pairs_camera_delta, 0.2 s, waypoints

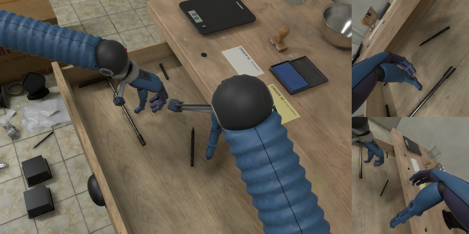R 89 24 705, -10 57 81, 31 -76 58, 116, tips 15 -27 139, 23 111 142, 6 111 142, -11 111 137. L -92 -27 997, -14 58 80, -95 16 -28, 35, tips 15 -16 144, 23 -66 143, 6 -66 142, -10 -66 137. Camera 852, 10 -57 -81

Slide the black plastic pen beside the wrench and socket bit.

R: position x=+0 y=+0 z=+0 rotation rx=+0.1 ry=+0.1 rz=+0.0 | L: position x=+79 y=+54 z=-28 rotation rx=-1.1 ry=+6.6 rz=+8.8 grip=+1 thumb thumb_x=+0 thumb_y=+1 thumb_z=+0 index index_x=+0 index_y=+0 index_z=+0 middle middle_x=+0 middle_y=+0 middle_z=+0 ring ring_x=+0 ring_y=-1 ring_z=+0
